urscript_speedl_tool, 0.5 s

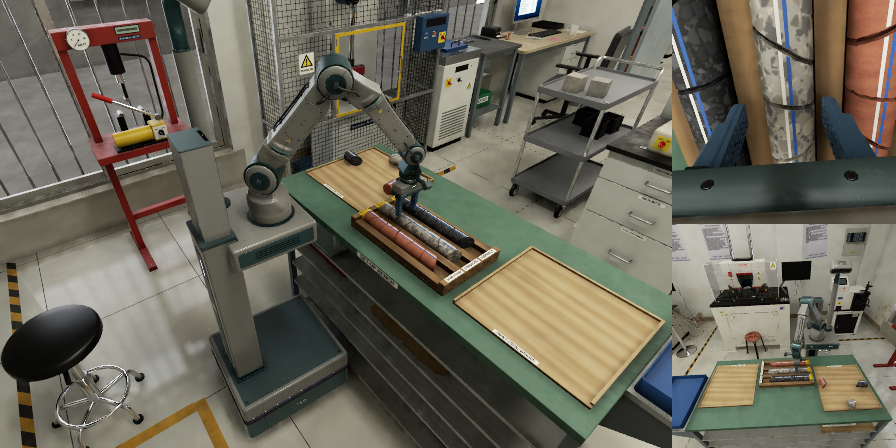R 236 797 1129, 1 100 0, -81 1 -59, 60. Base. Camera 886, -1 60 80, 100 1 0

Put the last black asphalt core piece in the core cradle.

speedl(in_tool([-0.244, -0.076, -0.010, 0.00, -0.01, 0.07]), a=5)
rq_move(97)
set_base([0.000, 0.000, 0.000])
